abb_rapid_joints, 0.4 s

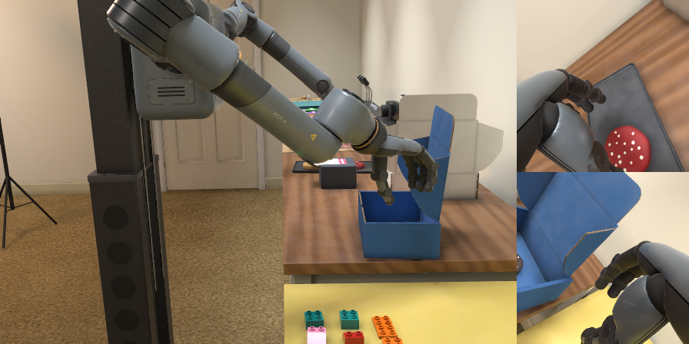R joints 18 99 -56 125 -4 -7 84, 496 -255 961, 23 13 -96, 83 49 26, 49, tips 16 14 123, 26 79 124, 6 80 125, -16 80 121. L joints 50 102 -91 92 103 -13 3, 487 612 896, -1 0 -100, -99 -10 1, 96, tips 17 10 123, 29 -103 124, 6 -104 125, -18 -104 121. Torso joints 709. Base. Camera 297 -1220 1247, -7 97 -25, 100 6 -4
T_ROB_R: MoveAbsJ [17.8,99.1,-55.7,125.2,-3.9,-7.4,83.6], vmax, fine, tool0;
T_ROB_R: g_MoveTo 48.7;
T_ROB_R: Set_thumb [16.3,14.1,123.3];
T_ROB_R: Set_index [26.5,79.0,124.2];
T_ROB_R: Set_middle [5.6,79.6,124.5];
T_ROB_R: Set_ring [-15.5,79.9,120.7];
T_ROB_L: MoveAbsJ [50.0,101.8,-90.9,92.1,103.3,-12.6,3.3], vmax, fine, tool0;
T_ROB_L: g_MoveTo 96.0;
T_ROB_L: Set_thumb [17.0,10.4,122.7];
T_ROB_L: Set_index [28.7,-102.9,124.3];
T_ROB_L: Set_middle [5.6,-104.1,124.5];
T_ROB_L: Set_ring [-17.7,-104.1,121.5];
Set_torso [708.8];
Set_base [0.0,0.0,0.0];

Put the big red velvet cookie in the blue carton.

T_ROB_R: MoveAbsJ [17.8,99.1,-55.6,125.2,-4.0,-7.4,83.6], vmax, fine, tool0;
T_ROB_R: g_MoveTo 48.9;
T_ROB_R: Set_thumb [16.4,13.8,123.3];
T_ROB_R: Set_index [26.1,79.2,124.3];
T_ROB_R: Set_middle [5.6,79.4,124.4];
T_ROB_R: Set_ring [-15.1,80.1,120.8];
T_ROB_L: MoveAbsJ [43.6,91.4,-88.2,79.4,109.8,-9.8,-3.0], vmax, fine, tool0;
T_ROB_L: g_MoveTo 95.9;
T_ROB_L: Set_thumb [17.0,11.0,122.8];
T_ROB_L: Set_index [28.8,-104.4,124.1];
T_ROB_L: Set_middle [5.6,-105.3,124.5];
T_ROB_L: Set_ring [-17.7,-104.9,121.2];
